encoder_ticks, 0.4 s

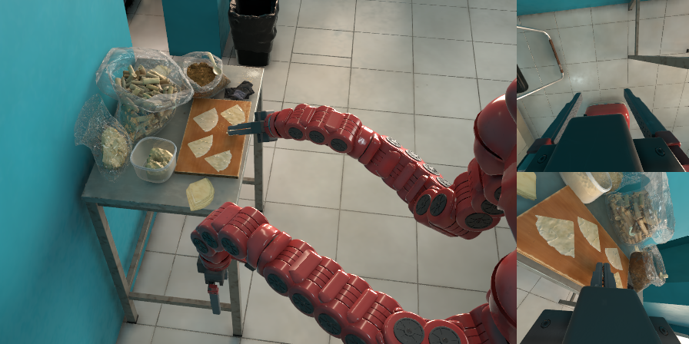R joints -1 10 33 19 55 -17 -50, 721 -494 757, 82 -27 -51, 21 -68 70, 2. L joints 16 32 -23 1 3 -32 30, 668 -12 721, 0 0 -100, 0 -100 0, 80. Torso joints 470. Camera 464 695 1989, 10 -64 -76, -99 -15 -1
2038,2158,2424,2260,2674,1849,1479,2,2235,2407,1784,2057,2085,1682,2393,80,470

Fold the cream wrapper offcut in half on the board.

2070,2160,2402,2267,2643,1844,1476,5,2235,2407,1784,2057,2085,1682,2393,80,470
